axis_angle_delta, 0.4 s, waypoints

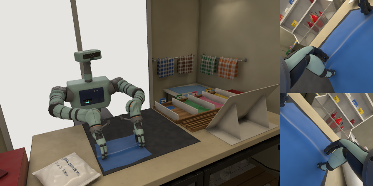R 707 -83 10, 6 -1 -100, 100 -4 6, 40, tips 13 13 105, 18 66 106, 3 65 105. L 705 116 9, -4 0 -100, -100 5 4, 40, tips 13 -13 105, 17 -66 105, 3 -66 105. Base. Camera 1530 -236 589, -87 39 -31, 43 90 -5

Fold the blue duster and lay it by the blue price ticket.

right position: -0.2 0.1 0.4; rotation: -0.28 -0.95 0.15 0.1; gripper: 3.9; thumb: -0.1 0.0 -0.1; index: 0.0 0.0 0.0; middle: 0.0 0.0 0.0
left position: 0.0 0.1 -0.2; rotation: 0.00 -1.00 -0.01 4.3; gripper: 3.9; thumb: 0.0 -0.1 0.0; index: 0.0 0.1 0.0; middle: 0.0 0.3 0.0
